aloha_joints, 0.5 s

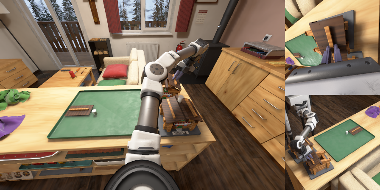R joints 3 111 100 53 83 111 -45, 819 -240 171, 4 37 -93, -11 -92 -38, 11. Torso joints 530. Base. Camera 254 -2 529, 74 -1 -67, -2 -100 0
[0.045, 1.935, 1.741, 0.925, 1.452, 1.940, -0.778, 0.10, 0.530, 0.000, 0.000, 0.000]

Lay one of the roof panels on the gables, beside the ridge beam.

[0.037, 1.925, 1.742, 0.944, 1.453, 1.928, -0.787, 0.05, 0.530, 0.000, 0.000, 0.000]
